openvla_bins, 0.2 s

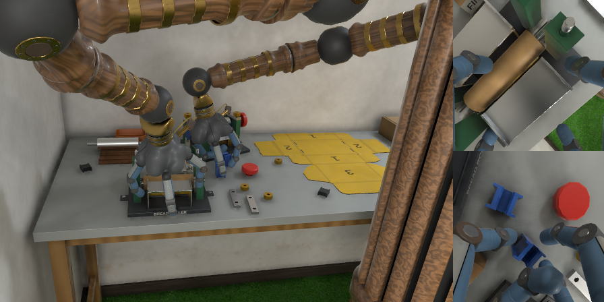R -20 47 1238, 23 86 46, 21 42 -88, 50, tips 0 -35 179, 34 0 178, 0 35 179, 26 0 113. L -151 96 1040, 1 70 72, 98 -14 12, 134, tips 0 77 179, 76 0 178, 1 -77 179, -76 0 179. Base. Camera 594, 6 -91 -41

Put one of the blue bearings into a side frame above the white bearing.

129 113 122 128 128 128 66 128 128 128 128 128 128 128 128 128 128 128 128 128 128 128 128 128 128 174 128 128 128 128 128 128 128 128 128 128 128 128 128 128 128
